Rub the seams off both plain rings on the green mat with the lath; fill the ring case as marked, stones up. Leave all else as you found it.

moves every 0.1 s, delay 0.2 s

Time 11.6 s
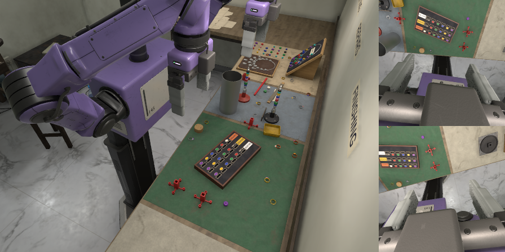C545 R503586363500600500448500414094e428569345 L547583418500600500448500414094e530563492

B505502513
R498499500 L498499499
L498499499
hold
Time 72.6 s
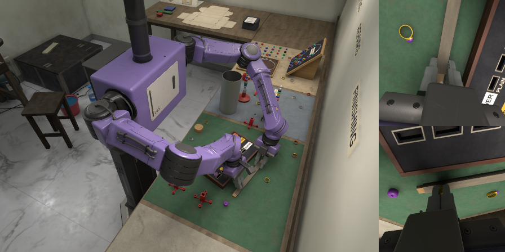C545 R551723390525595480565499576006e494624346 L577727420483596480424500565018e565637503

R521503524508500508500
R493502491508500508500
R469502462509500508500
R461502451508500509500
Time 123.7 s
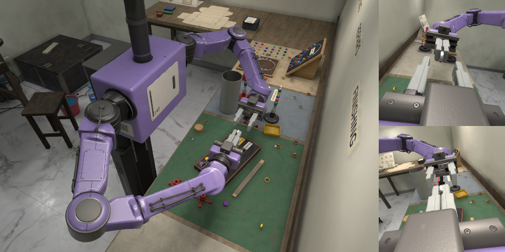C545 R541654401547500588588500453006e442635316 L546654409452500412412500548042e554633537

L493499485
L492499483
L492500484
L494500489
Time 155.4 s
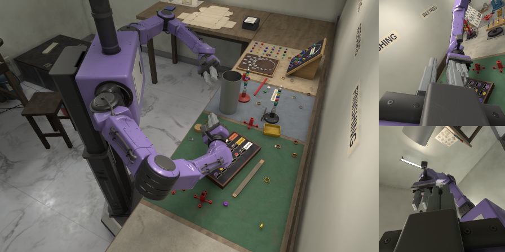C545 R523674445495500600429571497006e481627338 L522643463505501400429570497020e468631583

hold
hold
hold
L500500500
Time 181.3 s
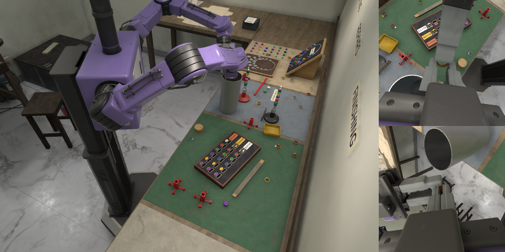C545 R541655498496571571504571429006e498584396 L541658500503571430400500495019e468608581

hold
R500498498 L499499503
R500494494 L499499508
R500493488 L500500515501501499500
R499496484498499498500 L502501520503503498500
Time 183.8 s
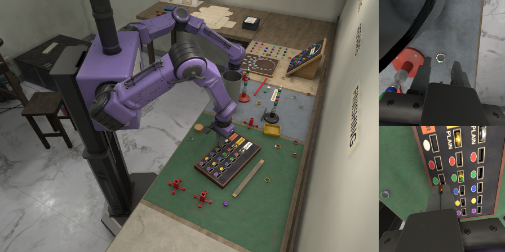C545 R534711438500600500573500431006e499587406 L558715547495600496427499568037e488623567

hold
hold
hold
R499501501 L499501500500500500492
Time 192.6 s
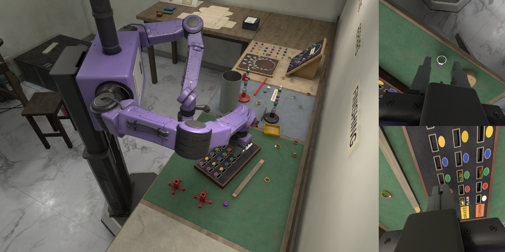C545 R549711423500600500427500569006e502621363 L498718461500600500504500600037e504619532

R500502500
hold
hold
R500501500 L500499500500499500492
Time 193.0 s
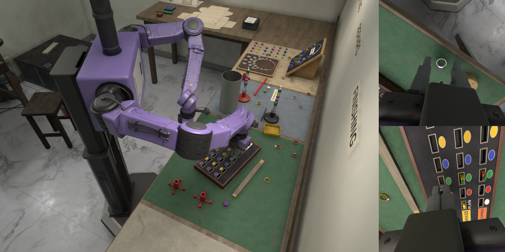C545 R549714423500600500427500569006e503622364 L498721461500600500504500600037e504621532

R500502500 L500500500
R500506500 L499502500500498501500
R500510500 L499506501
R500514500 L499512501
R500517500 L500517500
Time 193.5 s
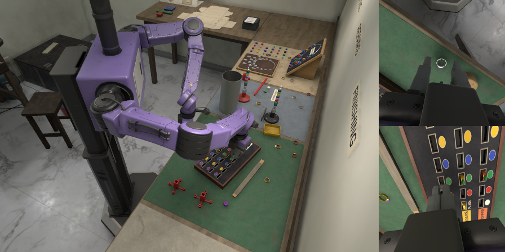C545 R549714423500600500427500569006e503623364 L498721461500600500503500600037e504621531

R500516500 L500518500
R500513500 L500516500
R500508500 L500511500
hold
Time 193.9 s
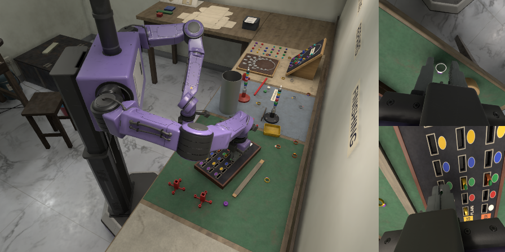C545 R549720423500600500427500569006e504625365 L498725461499600500502500600029e504624530

hold
hold
L499500500500500500470
hold
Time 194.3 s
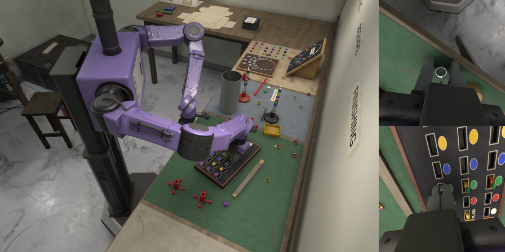C545 R549722423500600500427500569006e504626366 L498728461500600500502500600029e505625530

hold
hold
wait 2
R500500500500500500515 L500497500
R500499500 L500492500e500499504
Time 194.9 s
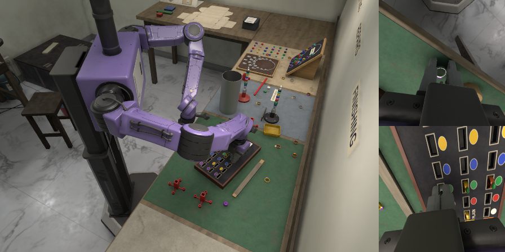C545 R549722423500600500427500569006e504626366 L497728461500600500502500600019e505625530

R500494500e499499497 L500482500
R499488500 L501472501
R499478501501500501500 L504465501498503498500
R497469505503500502500 L508462501495507496500
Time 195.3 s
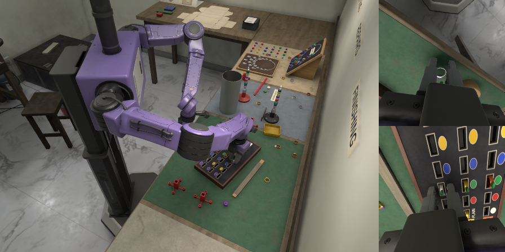C545 R549721423500600500427500569021e504626366 L497725461500600500502500600019e504624531

R491466515508502506500 L516467502490515490500
R483466529514503511500 L525473503485523485500
R472466546522506519500 L534478504482531478500e482504553
R465465561529507526500 L540479505481536472500e476512561
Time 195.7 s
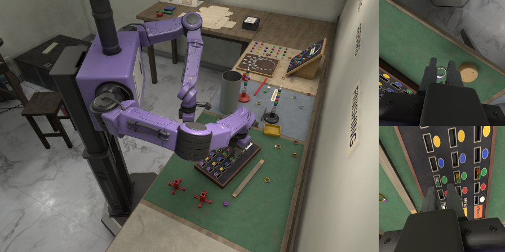C545 R548711426496600505428494569021e503622363 L501713461506600493513507599019e503617537

R460464568532508530500 L542480505481537467500
R461464567532508530500 L541479505483536464500
R467472555526506525500 L536481505487531465500
R475482542520504519500e501523504 L530484505490525469500
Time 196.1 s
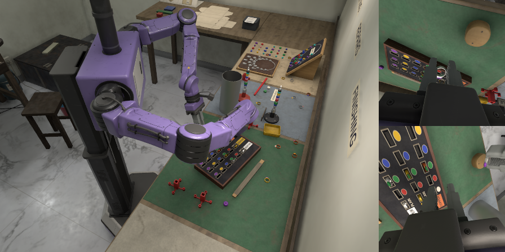C545 R537700445472589536441454566021e502624363 L514706463527590465554516583019e496619555

R482496529512503512500 L520489503494517478500
R486506520 L512494502496510487500
R490510514 L506497501498504493500
R492510509
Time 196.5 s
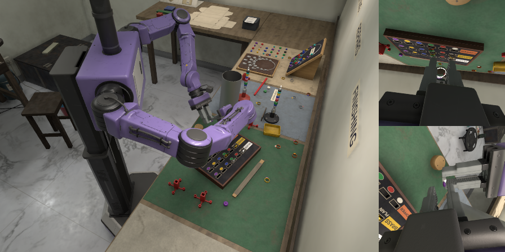C545 R528695459457572555456430556021e503630364 L523701464542573446578502563019e488624567

R495507506 L501499500
L500499500500500500500
hold
R500501500500500500480 L500500500
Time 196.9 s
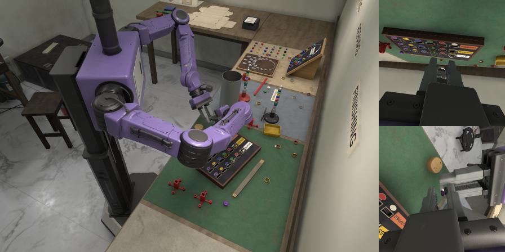C545 R526698462457571556457429556021e504633366 L524701464543571444579500561019e486625569

hold
hold
hold
hold
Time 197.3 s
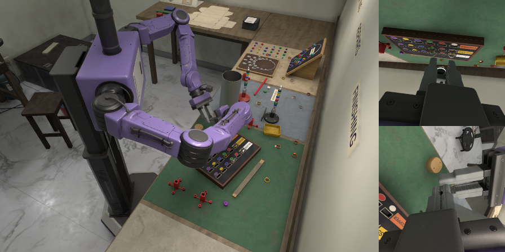C545 R526698462457570556457429556006e504633366 L524701464543571444579500562019e486625569

hold
B501500497
B504500488
B509500474
L501500499 B514499460
R501501497 B519499448
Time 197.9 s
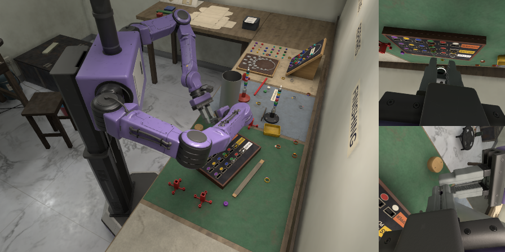C545 R527698460458571557459429557006e503633365 L525701462542571443580500560019e489625568

R501501497 B522499440
L500500498 B524499433
B526498427
B527498425
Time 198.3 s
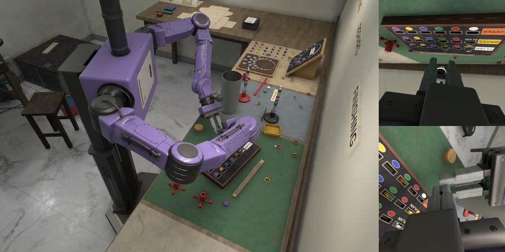C545 R535698442468570563469429563006e496633353 L533701444532571437589500546019e512625556

B527498427
B525498430
B523498435
L499499501 B521499443
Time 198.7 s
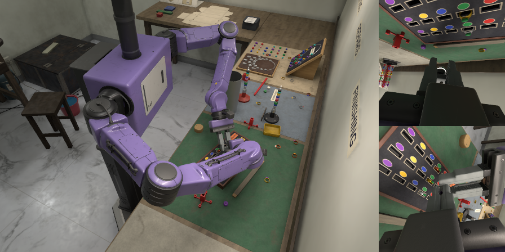C545 R540698415483570569483429568006e482633338 L539701417518571432597500525019e543625532

B517499454
B513499464
L500499502 B508499477
B503500489
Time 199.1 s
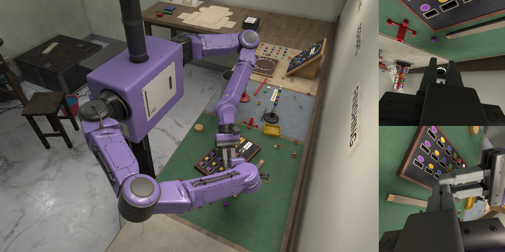C545 R539698396494570571495429570006e469633328 L539701398506571430600500509019e563625509

R499499502 B497500488
B491500472
B486500455
B484500449
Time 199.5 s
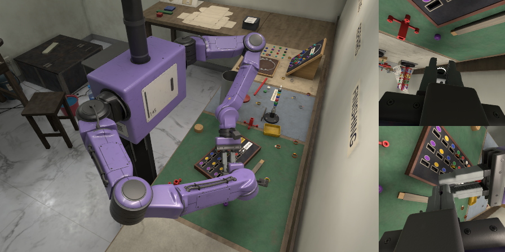C545 R538698392497571571498429571006e465633326 L537701394503571429600500504019e567625502

R497500498 B487500457
B493500475
R502501501
R504501501
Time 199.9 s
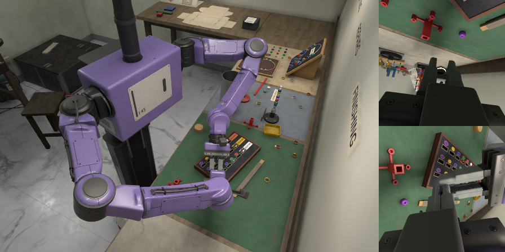C545 R523697383507570571507429570006e443633328 L523701386494571430600499491019e568625489

hold
R499500500
hold
hold
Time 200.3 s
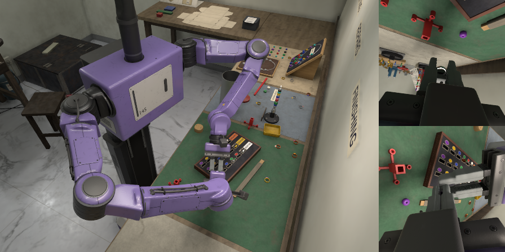C545 R524698383507571571508429570006e441633329 L524701386493571430600500491019e568625488

hold
R501500500500500500500 L501500500500500500518
hold
hold
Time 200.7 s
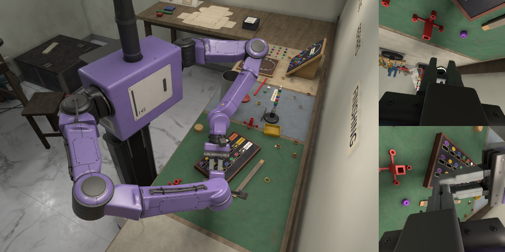C545 R524698384507570571507429570006e442633329 L524701386494571430600500491022e568625488

R499497497 L499500504
R500493494 L501500510
R500491492499500500500 L504501515501498502500
R500491493498499499500 L508501517502496504500
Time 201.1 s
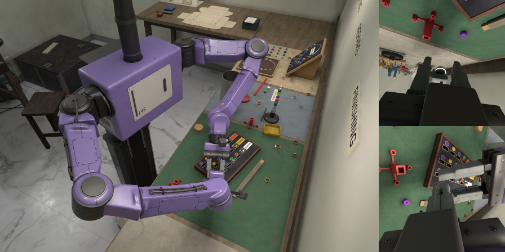C545 R524697383507570571507429570006e442633329 L524701386494571430600500491037e568625488

R500495497496497497500 L517502517504490509500
R501500503493494495500 L529504518508482515500
R503505508490492494500 L541506519511473522500
R504507512488490493500 L550507521513467526500e496487521
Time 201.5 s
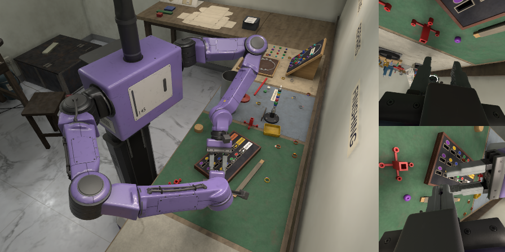C545 R524695381507572569505431572006e441631328 L527701392494573431600506498037e568624494

R505508513487488492500 L555507523514462527500
R504509514486488492500 L557507524514460527500
R504509514486487493500 L558506524514458526500
R504509513486487493500 L558507524514457525500
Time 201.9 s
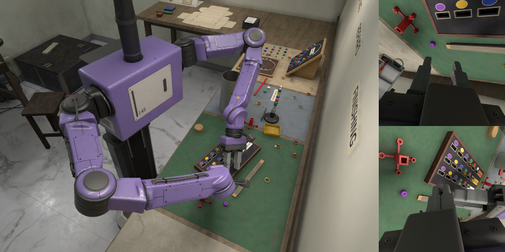C545 R525697385506580559490441581006e444629329 L544704399496581441588531537037e567620501

R504508513486487494500 L558507525514456523500e498495506
R504508513486486494500 L557507525514455521500e499498502
R504508514486486494500 L557507525514455519500
R504508514486486495500 L557507525514454518500
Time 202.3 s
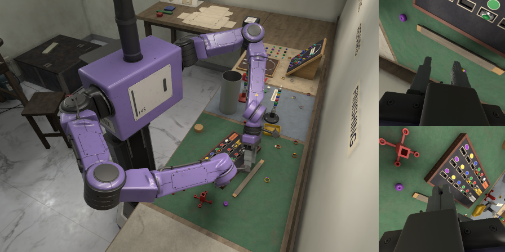C545 R526700389504589546474456586006e450626332 L563706407498589453548542577037e566617505

R504508513486486495500 L558506525513453516500
R504508513486486496500 L558506525513452514500
R504508513486485497500 L558506525513452512500e503497482
R504507513486485497500e523497519 L558506525513451510500
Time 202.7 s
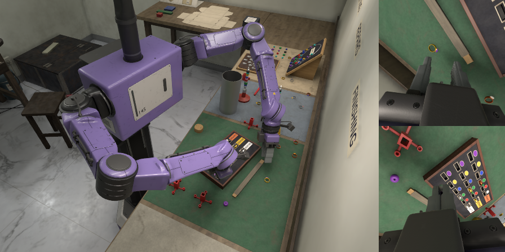C545 R528703394503595532457472586006e457623336 L583708415500595468492532594037e566615504

R504508513487485498500e522496520 L557506525512451508500
R504508513487485499500e522498521 L557506525512451506500
R504507513487485499500 L555505524511453504500
R504506512487486499500 L551504521510456502500
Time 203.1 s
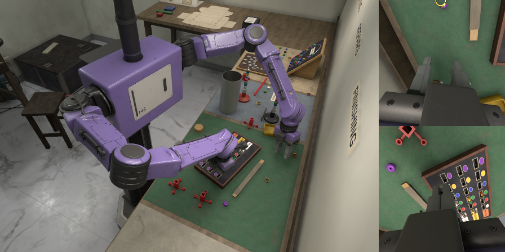C545 R529706398502599517442487581006e464621342 L602711423502598483439515578037e567615498

R503506511489488500500 L541506517508464501500
R502506508492490500500 L529508512506474500500
R501509505495494500500 L517513507504485499500
R501514503 L508519504502493499500
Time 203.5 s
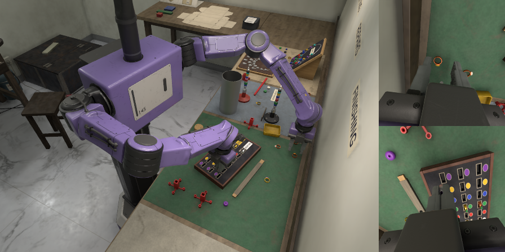C545 R530708402500600503430498572006e471620349 L618713430504600495409506542037e567616488

R500515501499499500500 L503519501
R500514501 L501516500
R500509500 L500510500
hold
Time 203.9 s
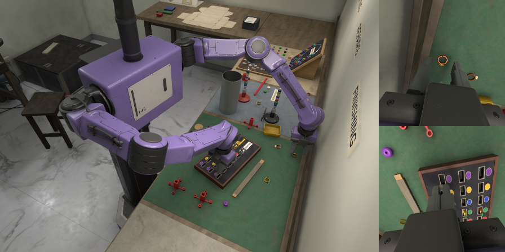C545 R531712403500600500427500569006e474621353 L621718431505600498406505533037e567620483

hold
hold
L500500500
hold
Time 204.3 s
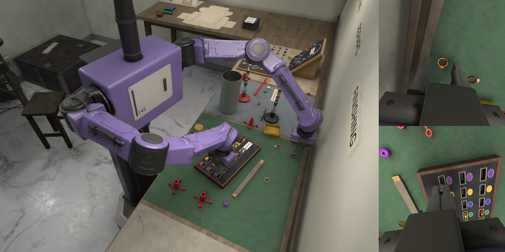C545 R531714403500600500427500569006e474623353 L621720431505600498406505533037e567621482

L500500500500500500492
R499501500
R498503500 L499500500
R498507500500499500500 L498503499
R498511500 L498507499500501500500
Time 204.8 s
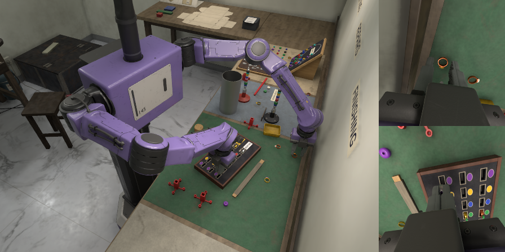C545 R531714403500600500427500569006e474623353 L621720431505600498406505533029e567621482

R499515500 L498513499
R499517500 L499517499
R500516500 L500518499
R500512500e501509501 L500516500
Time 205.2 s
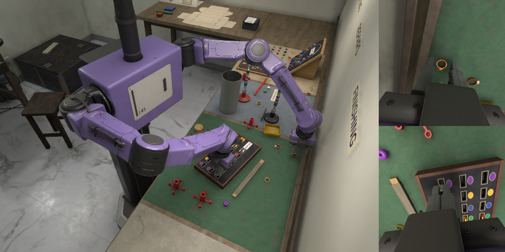C545 R530717403500600500427500568006e474624353 L621722431505600498406505534029e567622482

R500508500e500508501 L500510500
R500504501 Le500506502
hold
R499501500 L499501500
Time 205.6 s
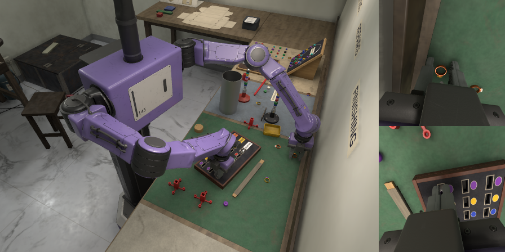C545 R530722403500600500427500568006e475627354 L621728431505600498406505534029e567626480

hold
hold
L500500500500500500470
hold
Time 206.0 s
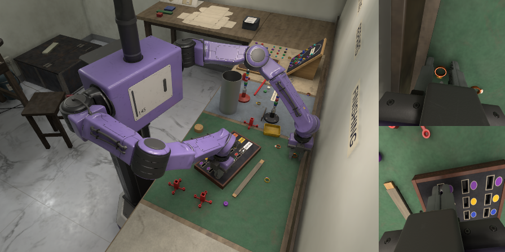C545 R530722403500600500427500568006e474628354 L621728431505600498406505534029e567627481

hold
hold
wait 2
R500501500500500500515 L500497500
R500500500 L500492500
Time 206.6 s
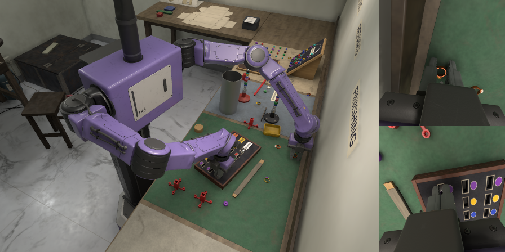C545 R530722403500600500427500568006e474628354 L621728431505600498406505534019e567627481

R500495500 L500482500
R499487500 L499471500500499501500
R499477500500501500500 L495465499499497502500
R500470500500503499500 L490464498499492503500
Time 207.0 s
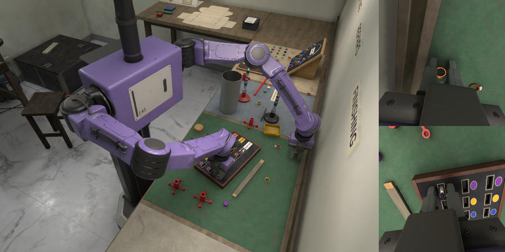C545 R530721403500600500427500568021e474628354 L621725431505600498406506534019e567626481

R501471501501510497500 L479471495498483507500
R503475502502518494500 L468478491498473511500
R505480504505530490500e492481492 L458486488499465515500
R507483504508540487500e490480491 L452489486500459518500
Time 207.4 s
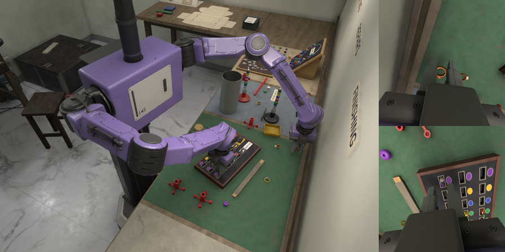C545 R530712403502600500431501573021e473622352 L617714430501600497403502522019e567618485

R508485505511546486500e489482490 L448491486502456520500
R508486506514549485500e489483491 L446491485504455521500
R509486506517550485500e488485490 L446491486506455521500
R509485506520550486500e488488490 L445492485508456522500
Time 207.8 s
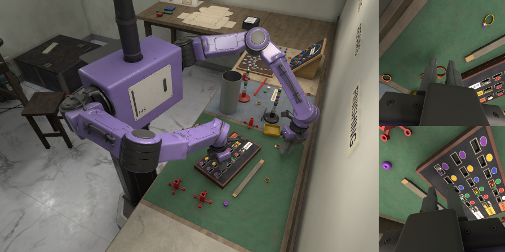C545 R533707405518598505470501595021e470615350 L601710426484598493404482476019e567612486

R509485505523549487500e487493488 L446491485510456522500
R508484505525548487500e486500486 L446491485513457523500
R508484505528547488500e485510483 L446490485515458523500
R508484506530545489500e484520481 L446490485517460524500
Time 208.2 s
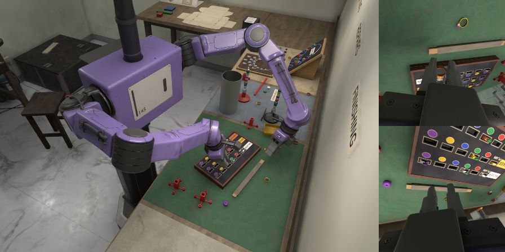C545 R536702406538592510524480595021e467611346 L583707421465593489435467432019e566608485

R508484506532543489500e483530480 L446490485519461524500
R508485506533541490500e481537479 L447490486520462524500
R508486505531535491500e483539483 L450490486521465523500
R508490504527528493500e485537488 L454491488521469522500
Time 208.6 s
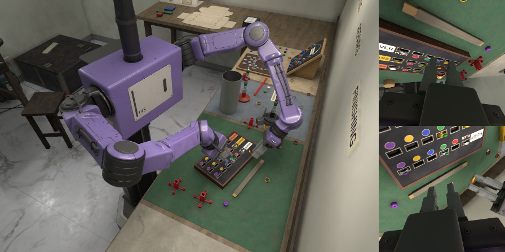C545 R539697408556581515560447560021e461616341 L565704416447584486482472406019e565605482

R509497503518519495500 L464493490517476518500e499500493
R511504503511511497500 L475495493512483513500
R513510503 L486497496507490507500
R513512504
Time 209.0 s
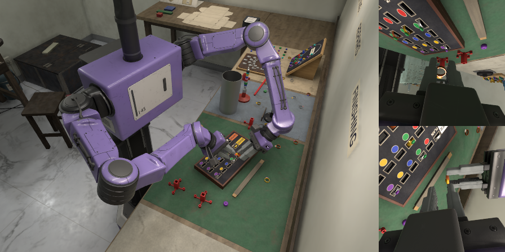C545 R541694410567572518568430522021e456628336 L551701412434573483519495402019e564604479

R510510503
R506507502 L499500500
hold
R500501501500500500480
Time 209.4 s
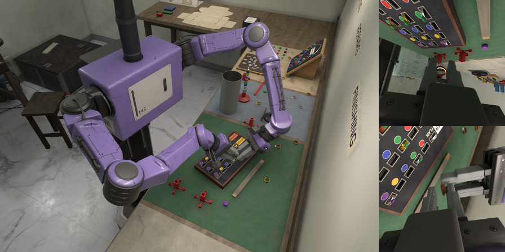C545 R545697411568571518568429518021e458632338 L549701412432571482525500403019e564604478

hold
hold
hold
hold
